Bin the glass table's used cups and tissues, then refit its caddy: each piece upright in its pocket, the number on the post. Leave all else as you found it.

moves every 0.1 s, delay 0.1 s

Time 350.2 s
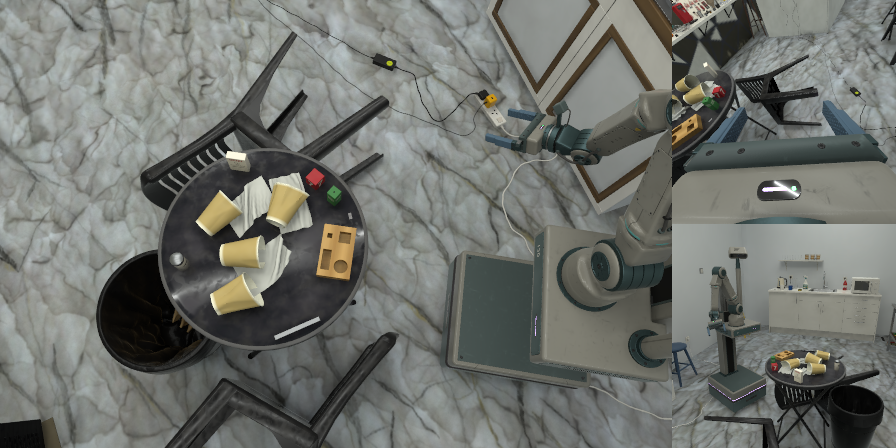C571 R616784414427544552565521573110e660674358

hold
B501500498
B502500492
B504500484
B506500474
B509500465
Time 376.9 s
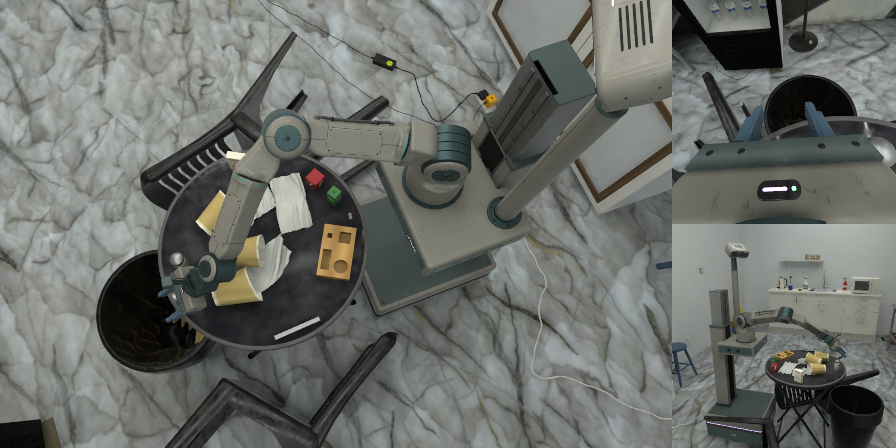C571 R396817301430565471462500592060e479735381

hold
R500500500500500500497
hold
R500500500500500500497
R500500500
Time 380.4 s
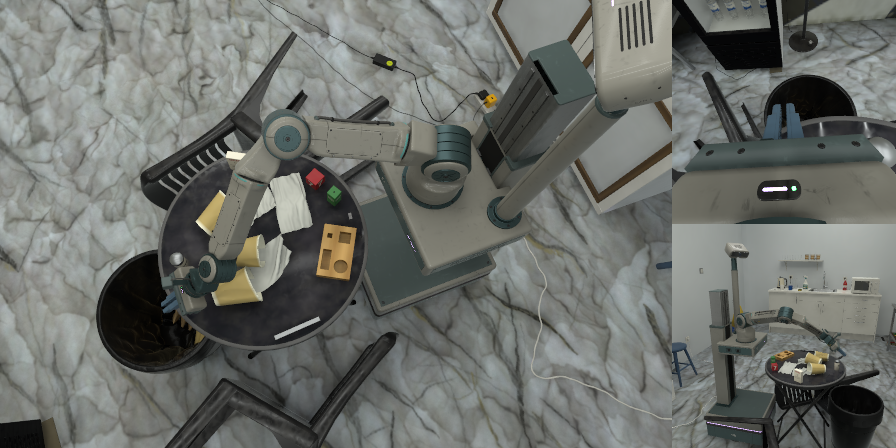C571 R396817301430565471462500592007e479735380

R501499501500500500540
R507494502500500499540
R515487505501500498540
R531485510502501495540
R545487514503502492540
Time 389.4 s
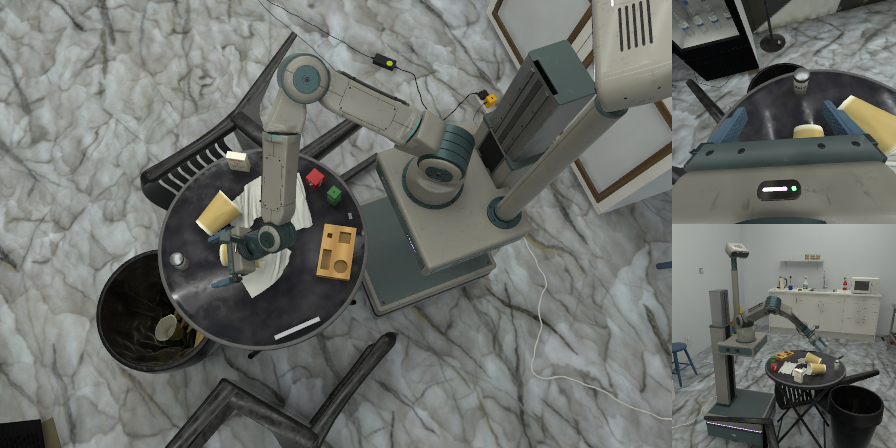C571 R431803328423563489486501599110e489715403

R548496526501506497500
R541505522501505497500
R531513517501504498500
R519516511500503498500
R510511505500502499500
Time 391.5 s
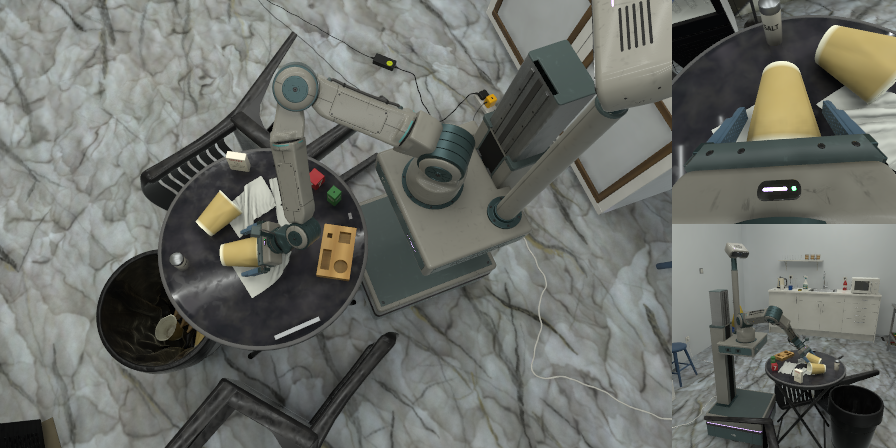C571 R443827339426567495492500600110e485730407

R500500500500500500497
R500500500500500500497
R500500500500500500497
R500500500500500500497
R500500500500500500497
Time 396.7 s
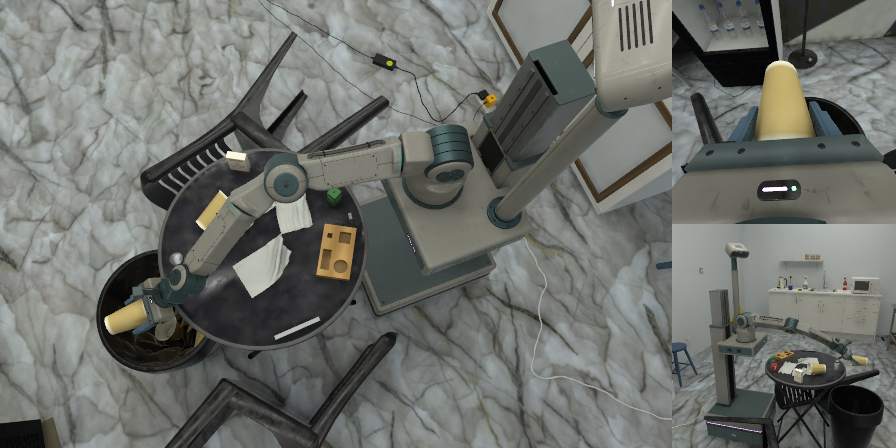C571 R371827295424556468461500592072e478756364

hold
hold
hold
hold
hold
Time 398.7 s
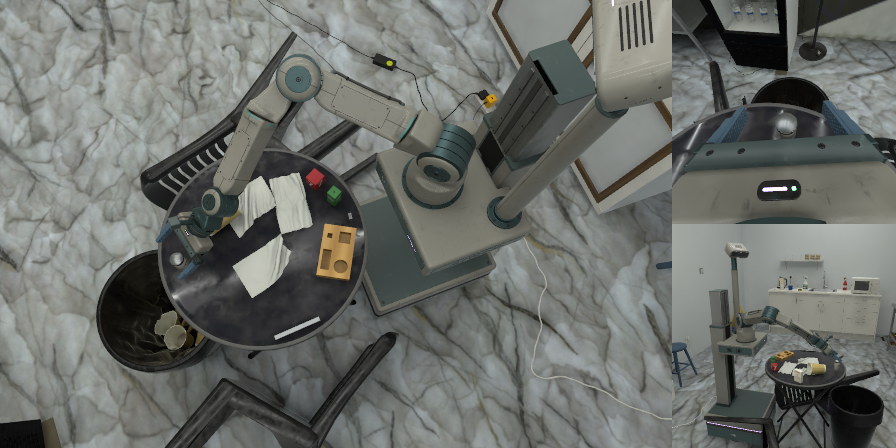C571 R400811334435561455443499582110e487729413

R534497546501493498500
R534496547501493498500
R535497547501493498500
R535497547501493498500
R534497545501493498500
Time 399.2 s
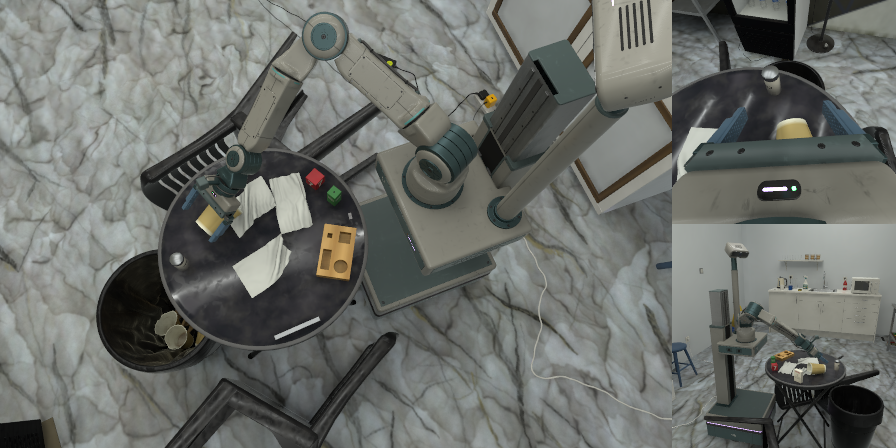C571 R418809357442563449434500575110e502722434

R530497540501494499500
R525498534501495499500
R517499522
R510499512501498499500
R503500505
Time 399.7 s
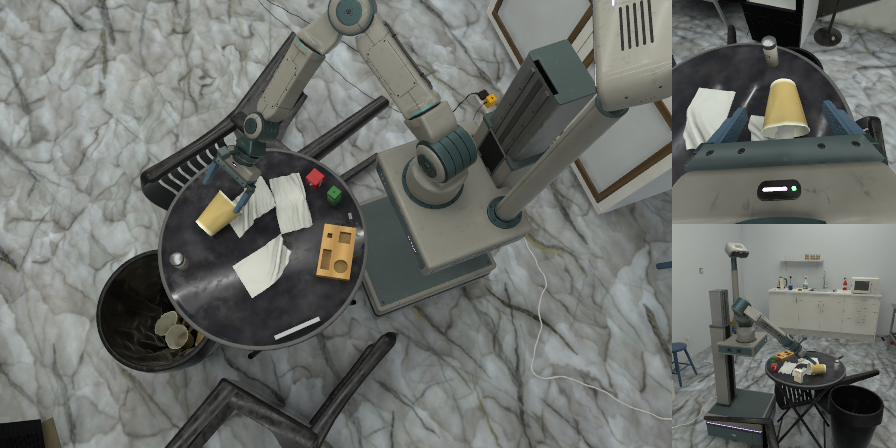C571 R431808373447565445428500569110e516715445

R501500502
hold
hold
R498506497
R495514495500501500500
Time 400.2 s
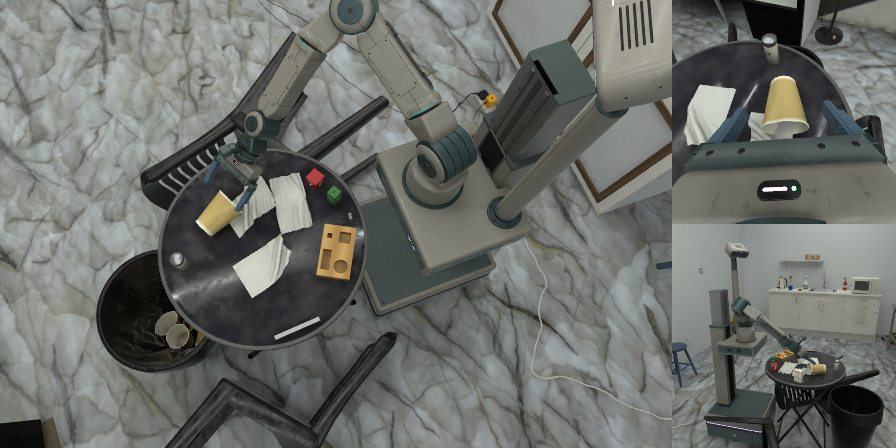C571 R431808374448565445427500569110e517714445

R492525491500502500500
R490531489499503500500
R491533488
R491529490500502500500
R493522492
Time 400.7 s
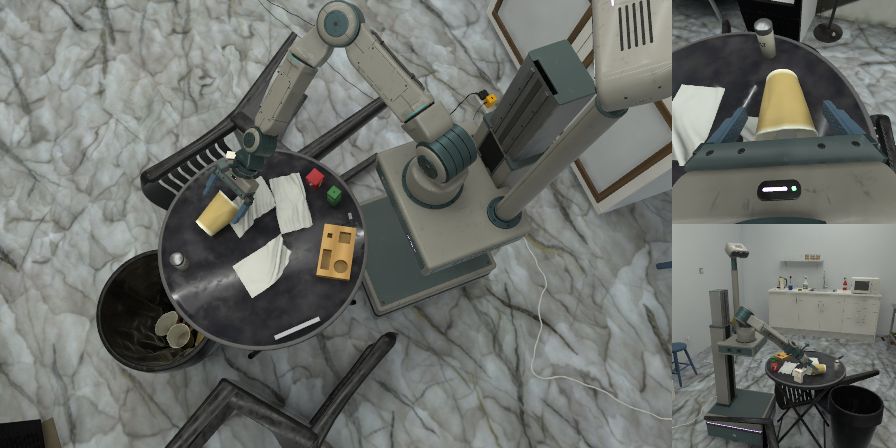C571 R427821369446565446429500571110e510727447

R495516494
R497509498
R499503499
hold
R501500500500500499497
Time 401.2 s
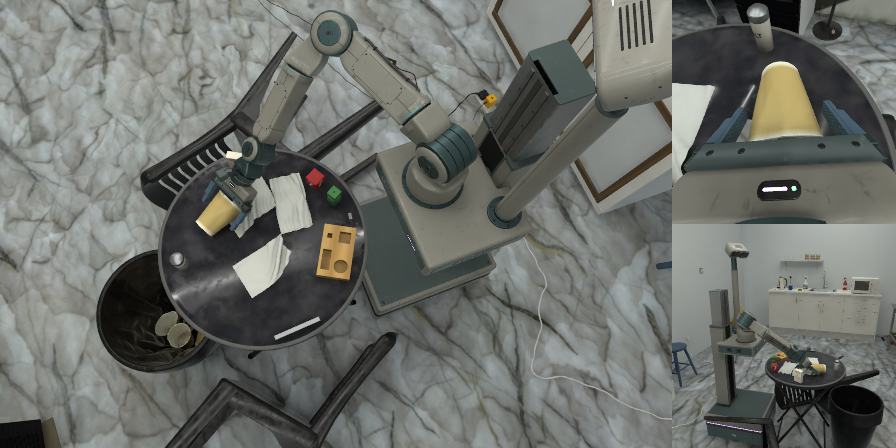C571 R425827367446565447430500571110e507735446

R500500500
R500500500500500500497
hold
R500500500500500500497
hold
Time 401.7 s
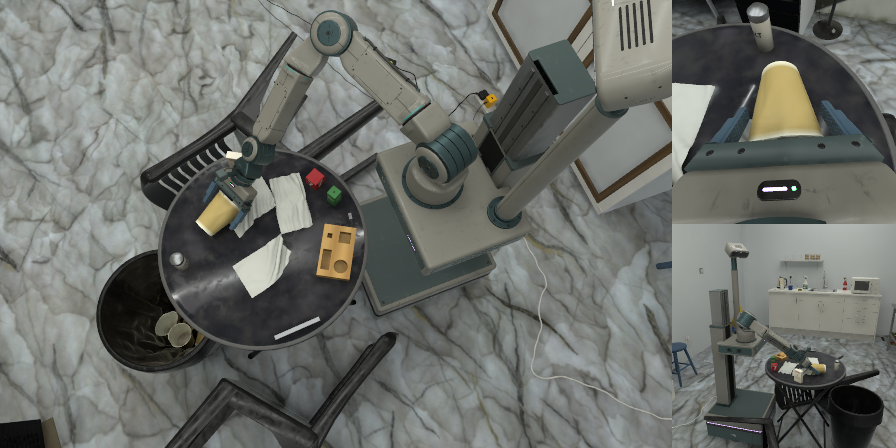C571 R425827367446565447430500571101e507735446

R500499500500500500497
hold
R500500500500500500497
hold
R500500500500500500497
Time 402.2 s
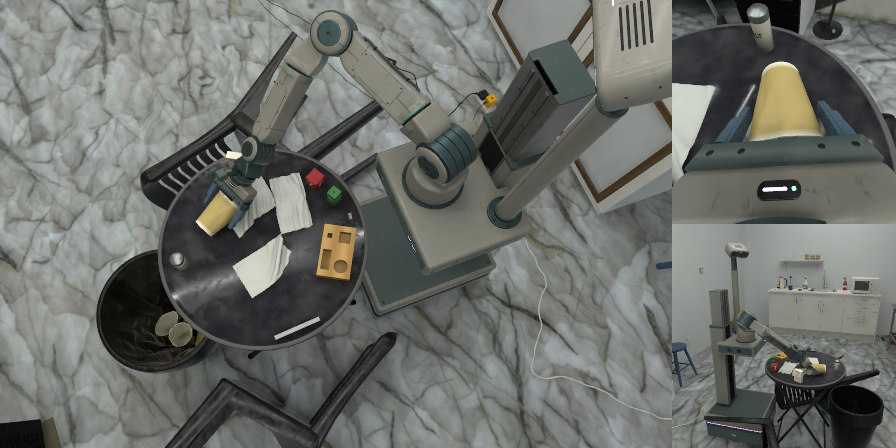C571 R425827367446565447430500571095e507734446

hold
R500500500500500500497
hold
R500500500500500500497
hold
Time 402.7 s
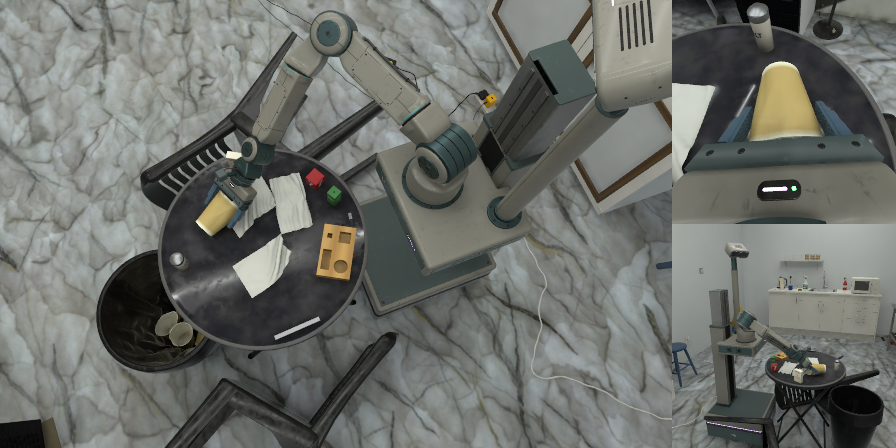C571 R425827367446565447430500571087e506734446

R500500500500500500497
hold
R500500500500500500497
R501500500500500500497
R500500500500500500497
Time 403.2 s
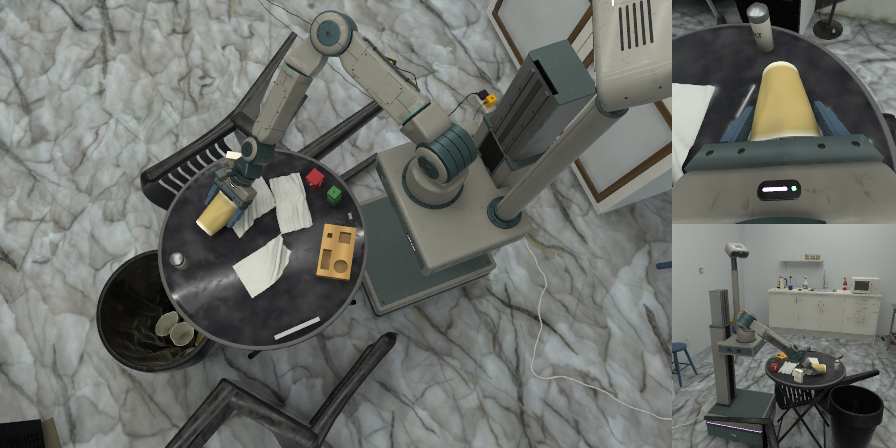C571 R425827367446565447430500571084e506734446

R500499500500500500497
R500499500500500500497
R500500500500500500497
R500500500500500500497
R500500500500500500497
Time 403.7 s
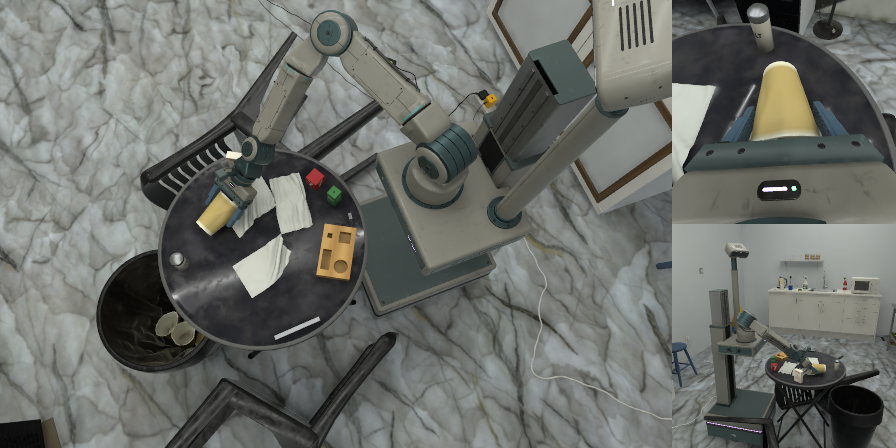C571 R425827367446565447430500571081e507734446

R500500500500500500497
R500500500500500500497
R500500500500500500497
R500500500500500500497
R500500500500500500497
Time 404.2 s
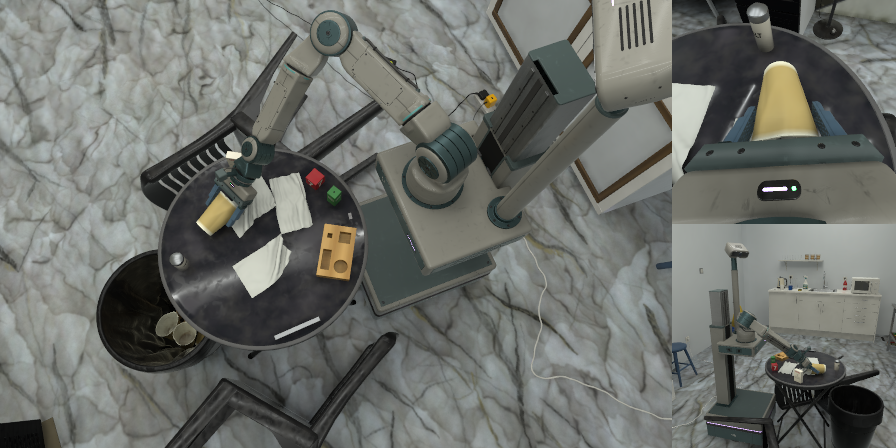C571 R425827367446565447430501571079e506734446

R500500500500500500497
R500500500500500500497
R500500500500500500497
R500500500500500500497
R500499500500500500497
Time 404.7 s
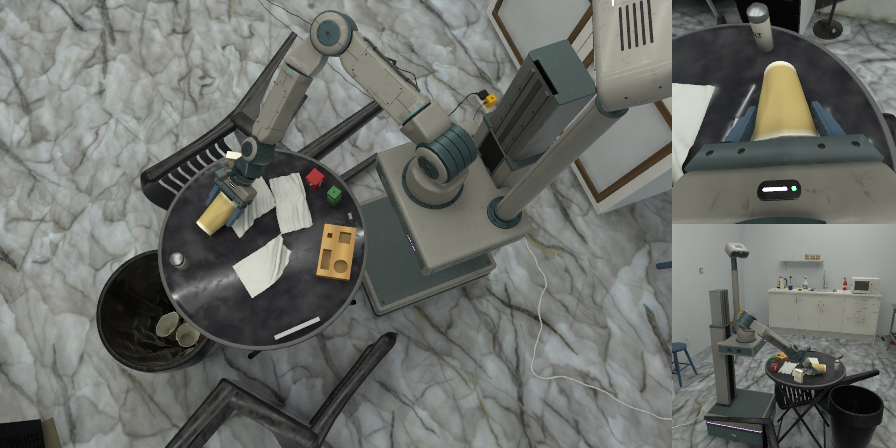C571 R425827367446566447430501571077e506734446

R500492499500500500497
R499482498500500500497
R495468494500501501497
R490456488499503501497
R484450480499504501497
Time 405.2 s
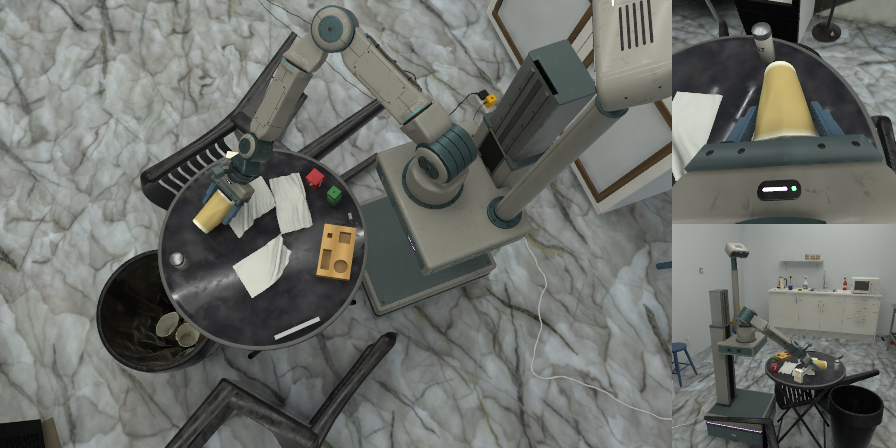C571 R424818366445565447431500572075e507728444

R479451474499505501497
R473460467499506502497
R468472461499507502497
R464484457499506502497
R463493455499506502500
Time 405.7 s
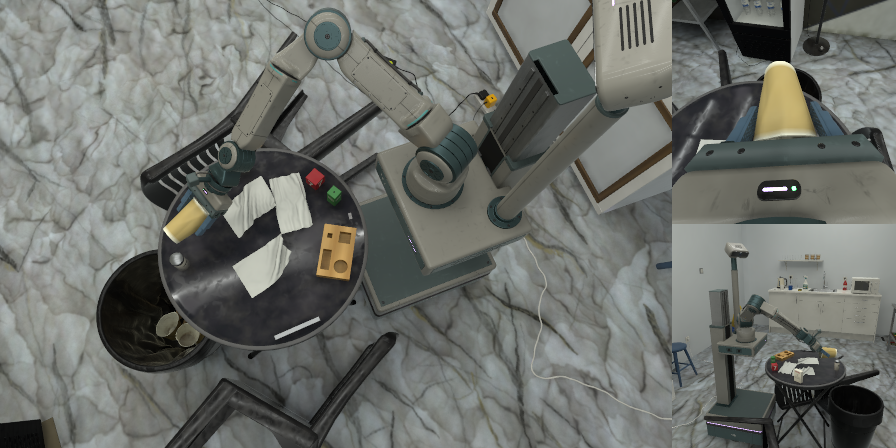C571 R411799351439563452438500579074e503712428

R463499455499506502497
R463501454499506502500
R462501454499506502497
R462501455499506501500
R463504456499506501497
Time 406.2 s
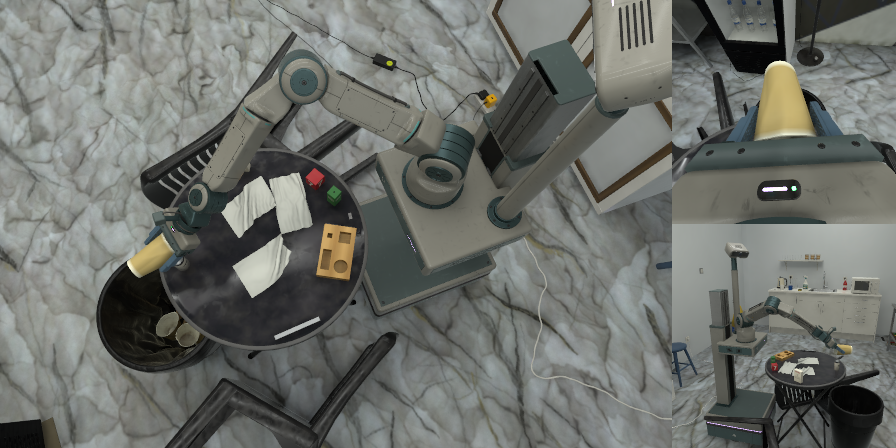C571 R392797328432560457446500584073e489716404

R463507455499506502500
R464515457499506502497e486528438
R465524460499507502500e489536437
R469532464499507502500
R472539468499507502497
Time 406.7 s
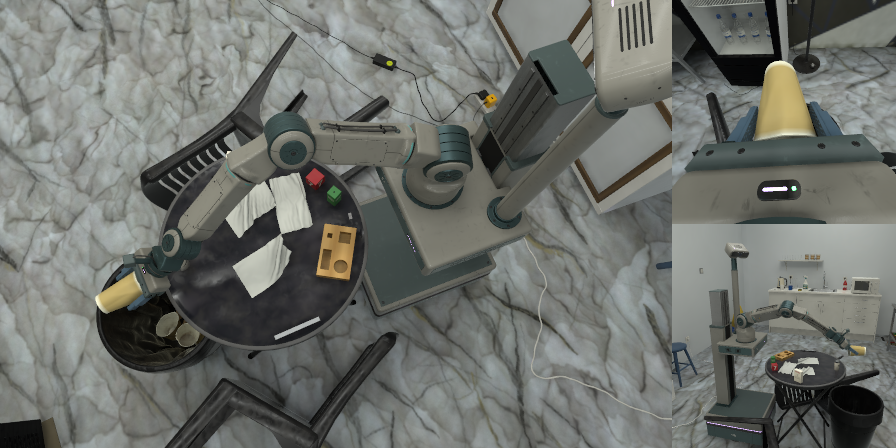C571 R374804306427557464456500590073e482727372

R478538477500505502500
R484532484500504501537
R490520494
hold
R499502500
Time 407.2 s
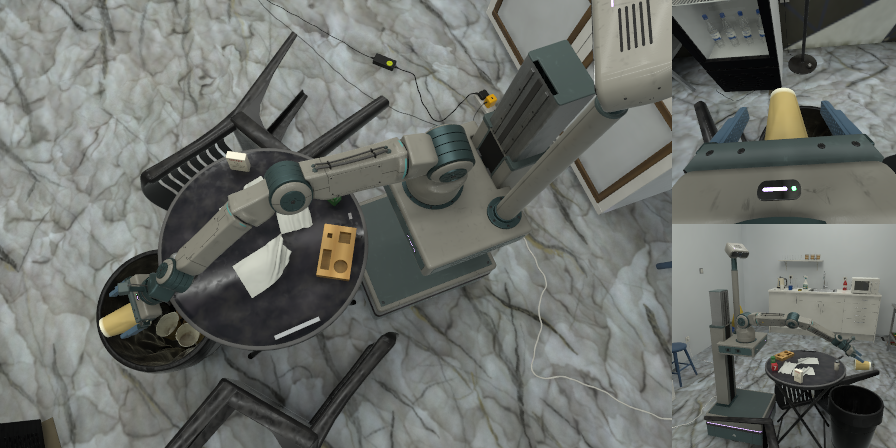C571 R365818296423556468462500592110e480750355

R500500500
hold
hold
hold
hold
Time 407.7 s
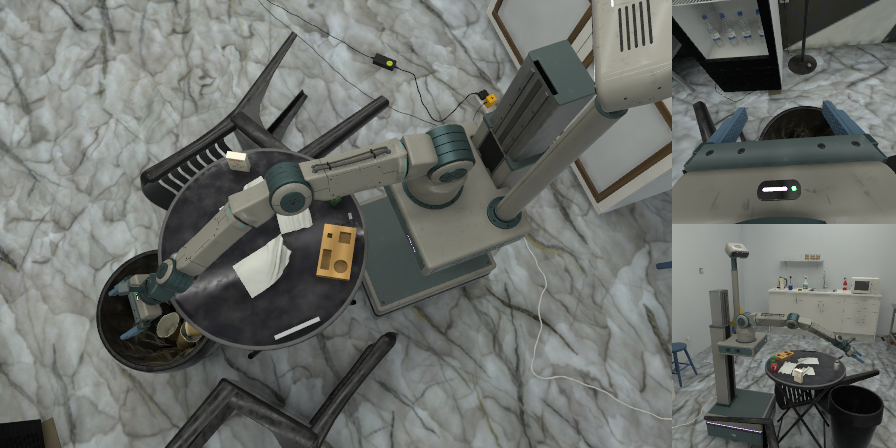C571 R365818296423555468462500592110e480751355

hold
hold
hold
hold
hold
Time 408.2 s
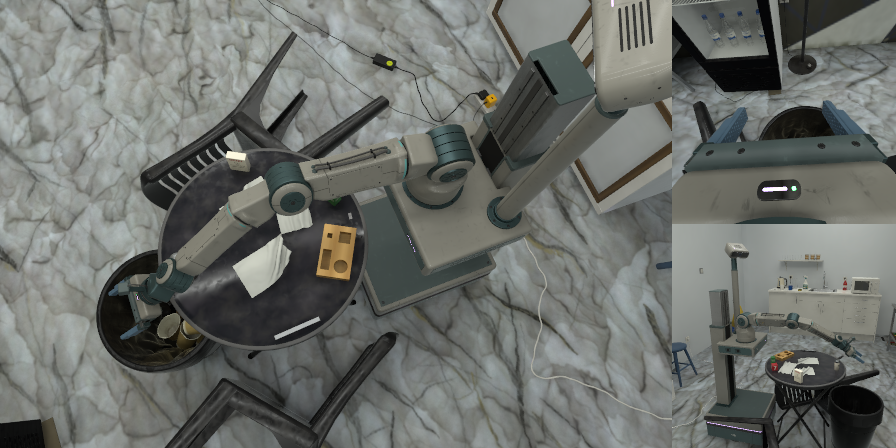C571 R365818296423555468462500592110e480751355

hold
R501499500500500500460
R507494502500500500460
R515490506500500500460
R525492511501501499466
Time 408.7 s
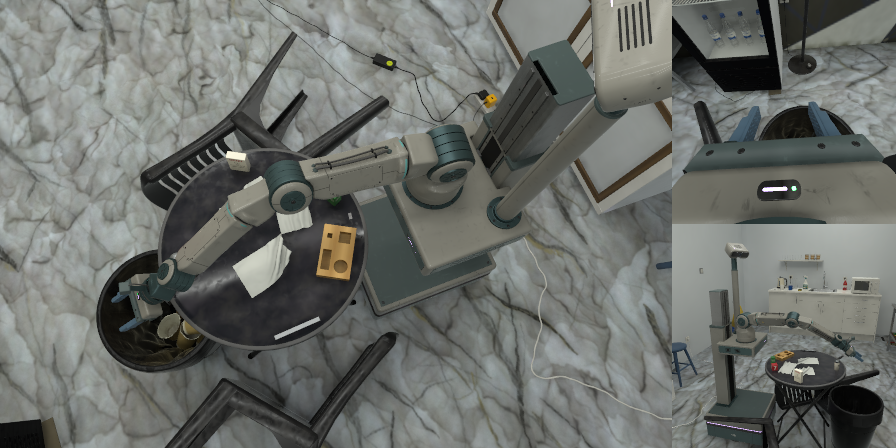C571 R367817297423555468462500592056e480749355

R532499514
R537502515500500498500
R544502516500499498500
R549502518501499498500
R552502519502499497500
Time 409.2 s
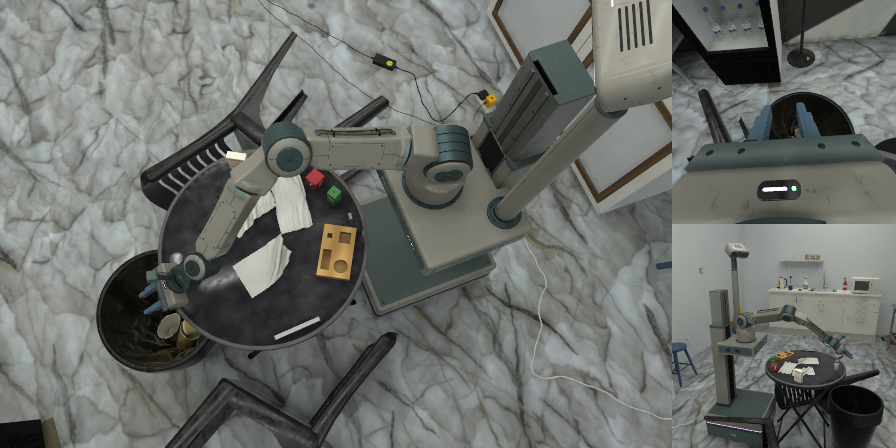C571 R385817304425558469462500593035e480734371

R552503520
R553504521501500497500
R553505521501500497500
R552504520502500497500e508486527
R552505520502500497500e508488525
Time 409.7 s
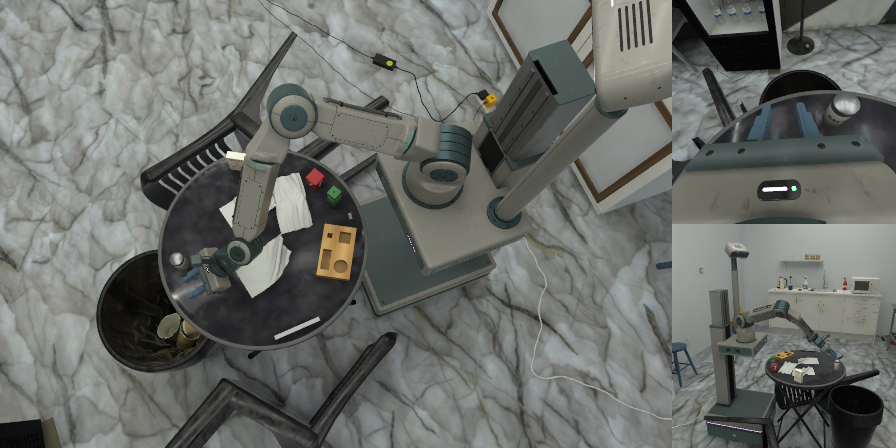C571 R412818314427561469461500592035e483723388

R552505521501500497500
R552505521501500497500
R552505521502500497500
R552506520502500497500
R552506520502500497500
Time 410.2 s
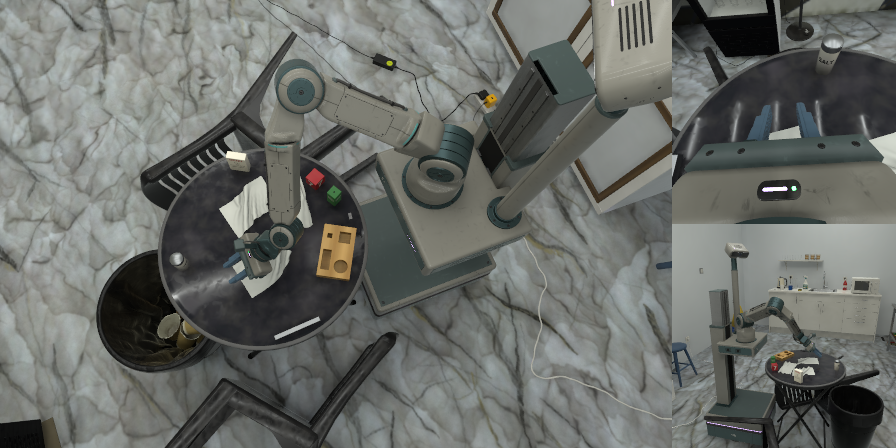C571 R438820324430565471461500592035e487718399

R547509519501500497500
R535516514501499498500
R522522510501500498500
R510519504
R504511501
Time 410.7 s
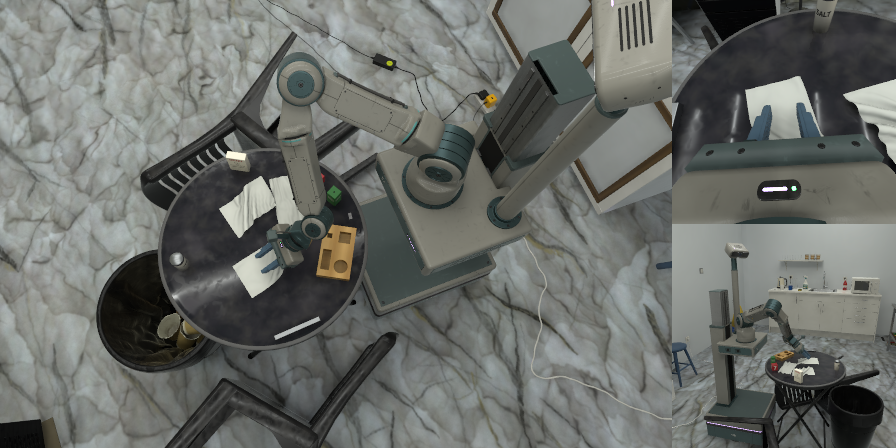C571 R457827331433568471461500592035e488720405

R500505500
hold
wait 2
R500501500
R500506500
R500510500
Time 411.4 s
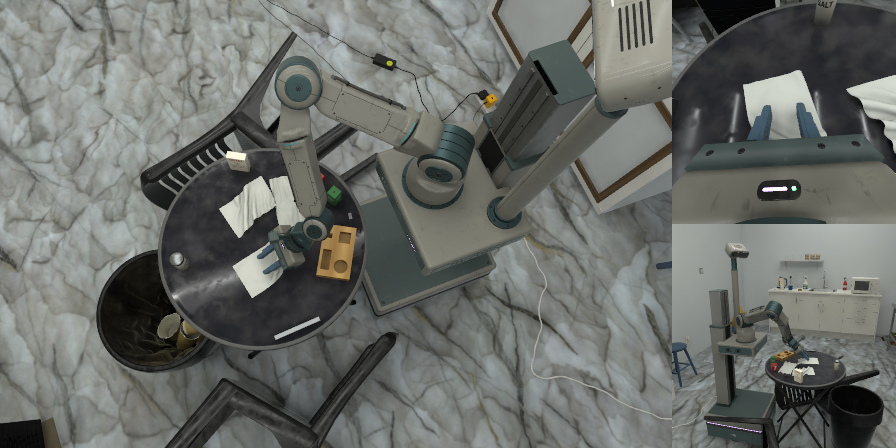C571 R457829331433568472461500592035e487723405

R500510500
R500507500
R500504501
hold
hold
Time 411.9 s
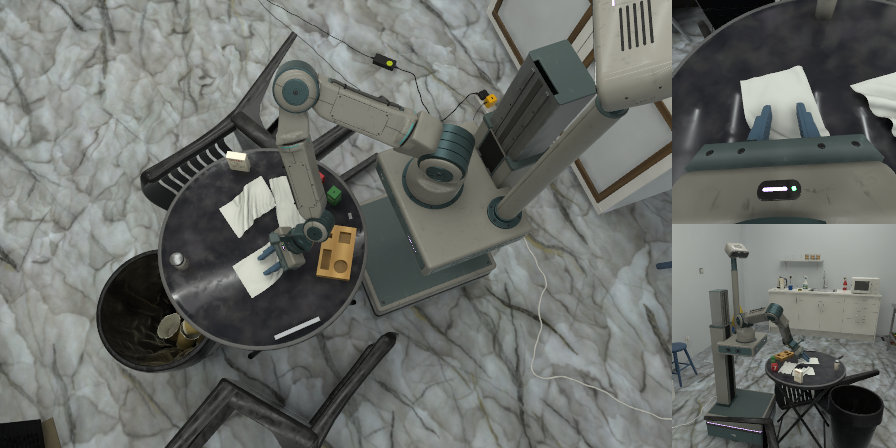C571 R457832331432568471461500592035e485727405

R500503501500500499490
R500502501500500499490
R500502501501500499490
R500502500501500499490
R501502500500500499490
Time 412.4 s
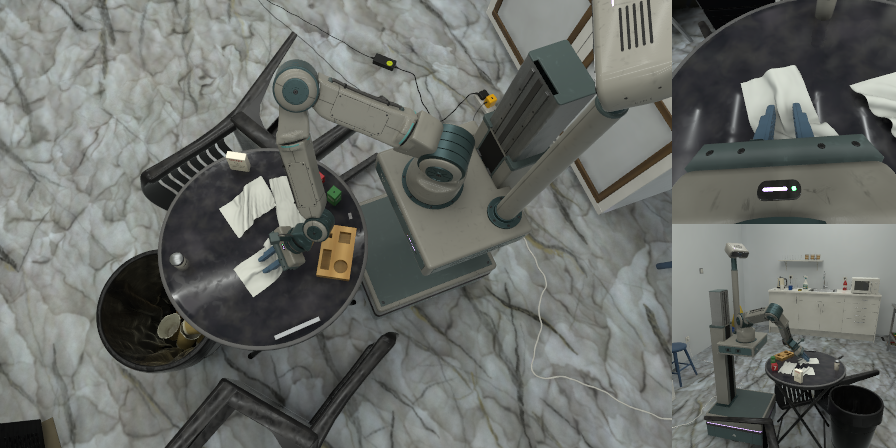C571 R457832331433568471461500592024e485727405

R501502500500500500492
R500502501500500500493
R500502500500500499495
R500502501500500499500
hold
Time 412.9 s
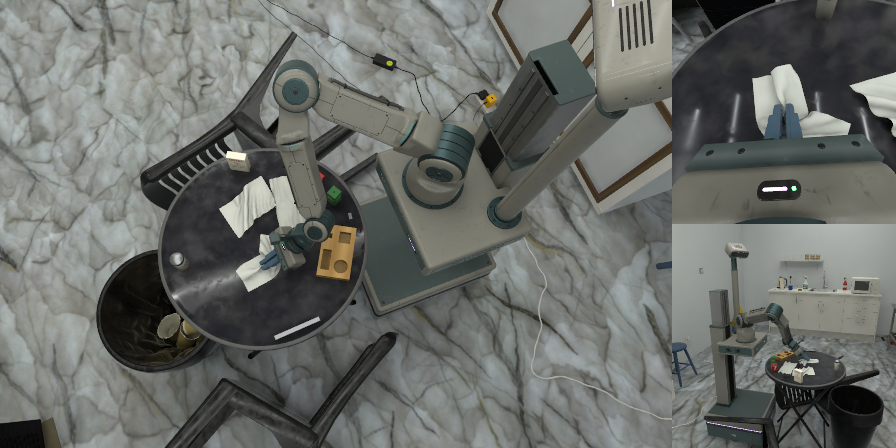C571 R457832331433568471461500592004e485727405

hold
hold
hold
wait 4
R500491500
R500478500
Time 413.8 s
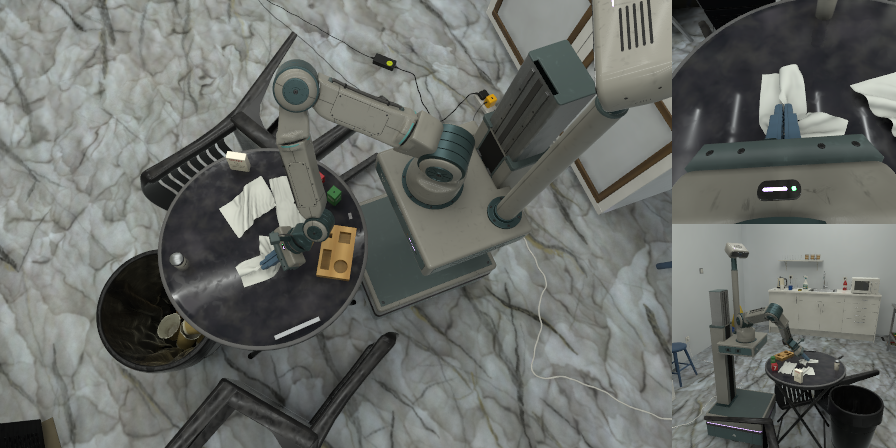C571 R457832331433568471461500592002e485727406

R496460497
R491454491
R478465478500500501500
R465483467499500502500
R457496460499500503500
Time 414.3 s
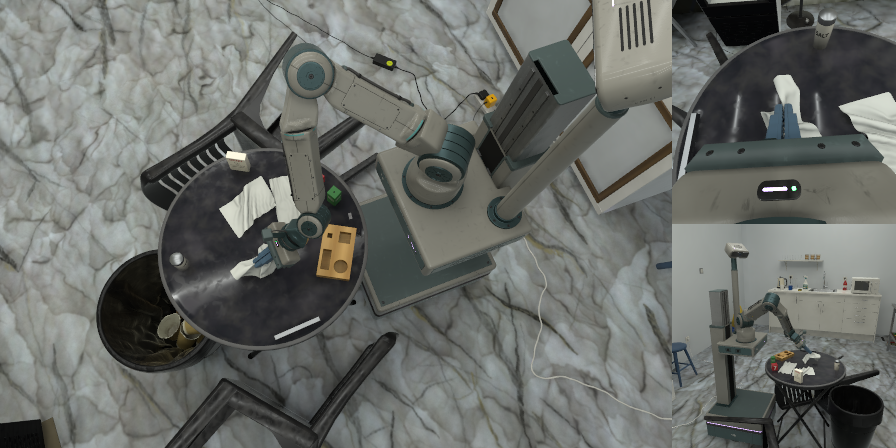C571 R453815328432568471461500592002e492710403

R456499460499501503500
R456499461499501503500
R454499463499500502500
R451500467498500502500
R449500471498500503500
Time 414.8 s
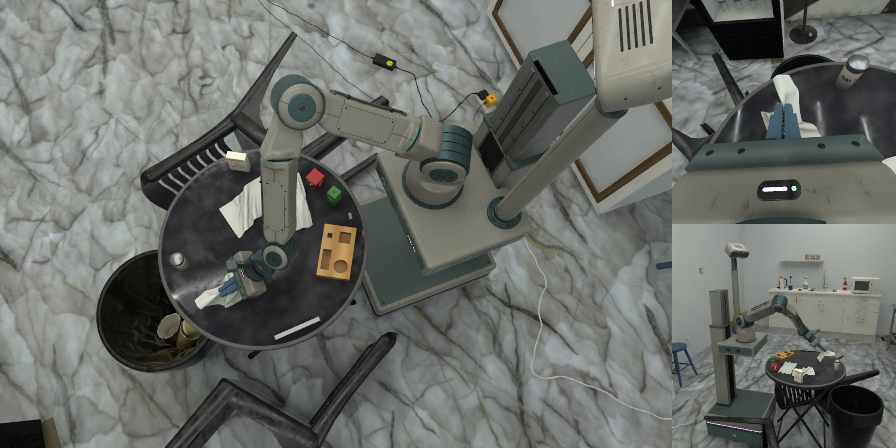C571 R430814308429565471461500592002e486716387

R446500477499500503500
R444500482499500503500
R441500488499501503500
R440500493499501503500
R440500498499500503500
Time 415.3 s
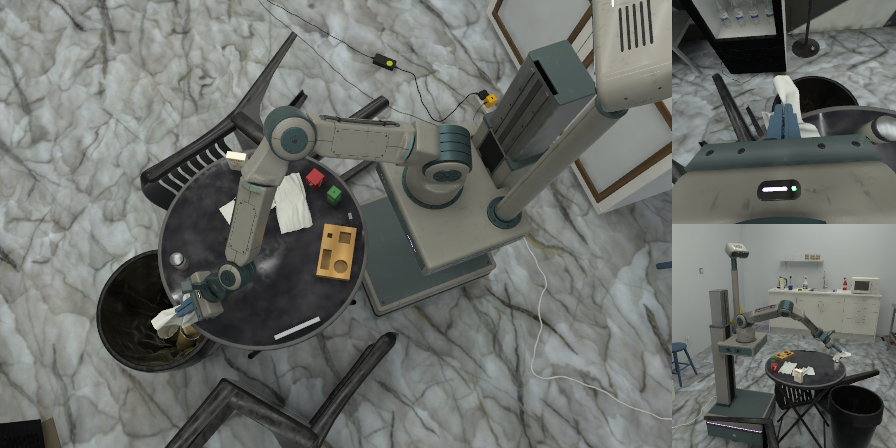C571 R403814297427561470462500592002e482726375

R440501502499500503500
R441501504499501503500
R444501503
R455500502499500502500e498536477
R466499501499500502540e498537488
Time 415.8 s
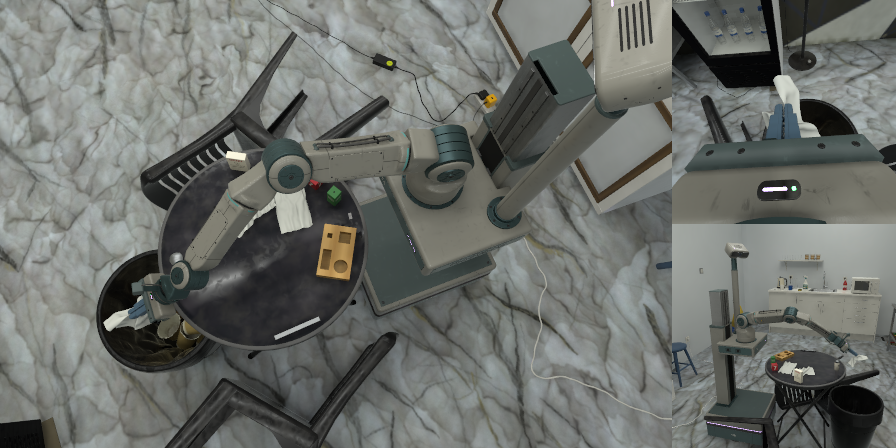C571 R373814296424557470463500593002e480740361

R481501503500500501540
R492501502500500501532
hold
hold
hold
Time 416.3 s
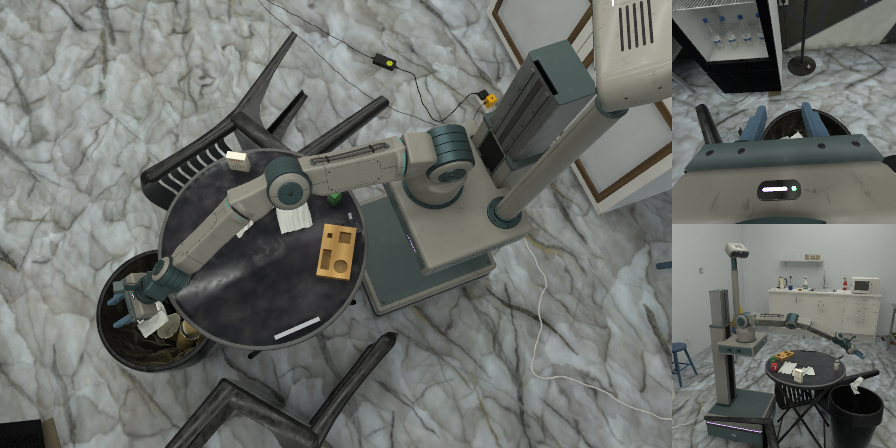C571 R364813296423555469462500593051e479750358

hold
hold
hold
hold
hold
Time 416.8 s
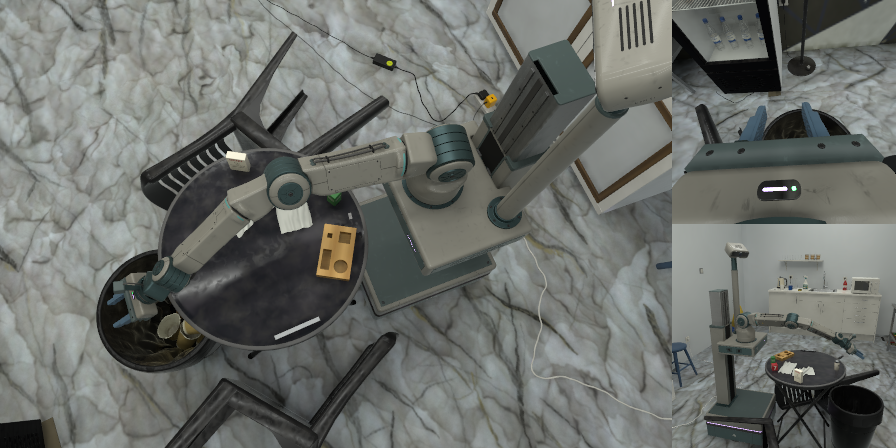C571 R364813296423555469462500593051e479750358

hold
hold
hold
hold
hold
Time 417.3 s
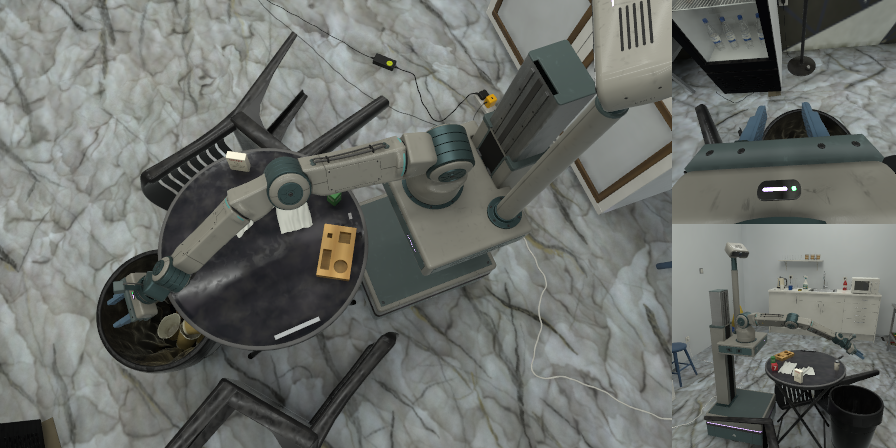C571 R364813296423555469462500593051e479750358

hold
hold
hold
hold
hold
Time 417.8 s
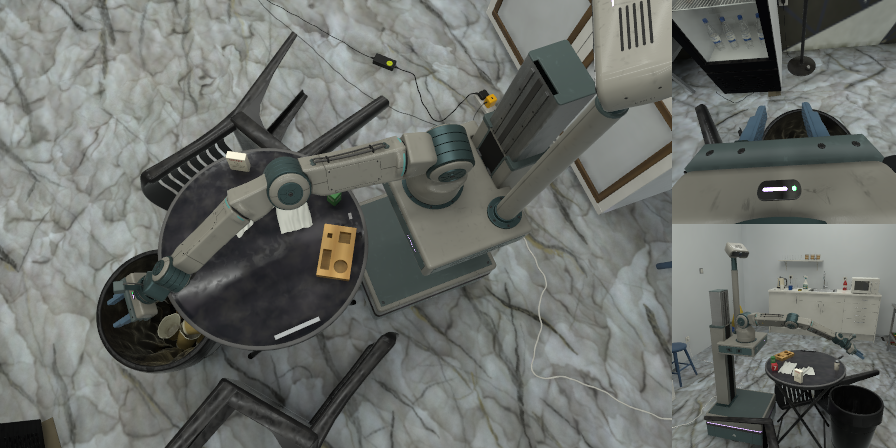C571 R364813296423555469462500593051e479750358

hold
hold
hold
R504491502
R509482506500501500485
R518476517500503499500
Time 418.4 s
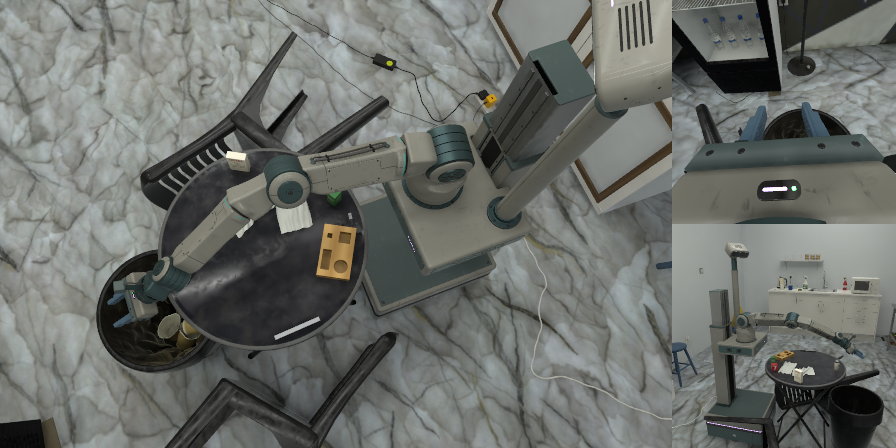C571 R365812297423555469462500593051e479749359

R527481527501504498500
R534490536501505498500e506455539
R538500539501505497500e505468546
R539506541500505497500e506475547
R539506540500505498500e507479544
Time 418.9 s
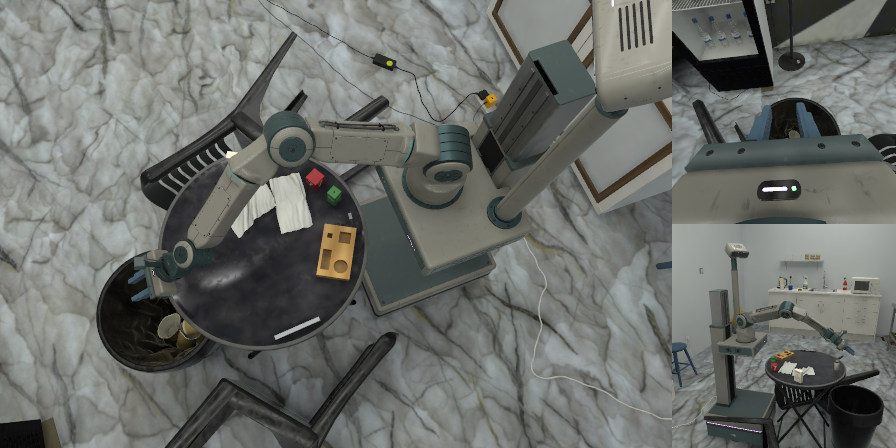C571 R380806312423558475470500595036e482728374

R540506540500505498500e509481541
R540507541501505497500e511483538
R539507541501505497500
R539506541501505498500
R539506541501505498500
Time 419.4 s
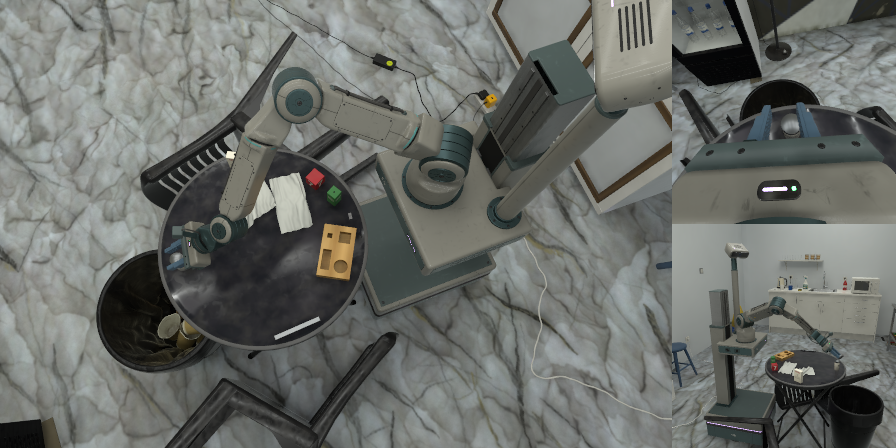C571 R400809333423561482478500598036e486718394

R539507541501505497500
R539507541500505497500
R539507541500505497500
R539506541501505498500
R539506541501505498500
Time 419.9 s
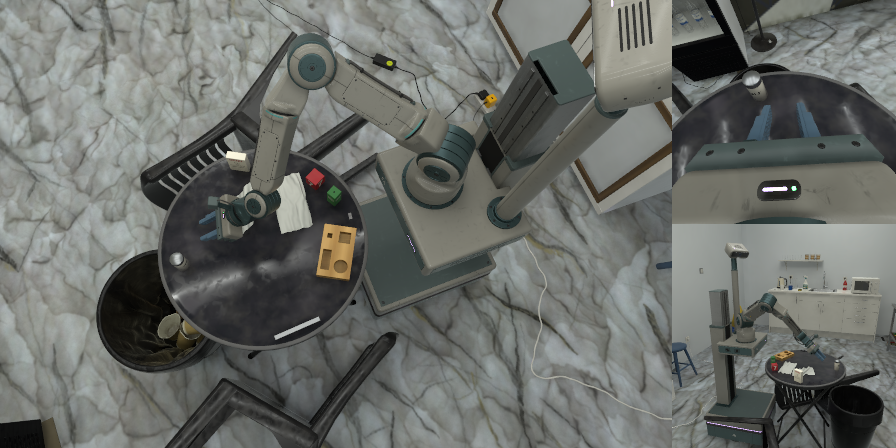C571 R420812353424564489486501599036e494712410

R540507541501505497500
R539508541501505497500
R535515536501505498500
R530524531500505498500
R519531520
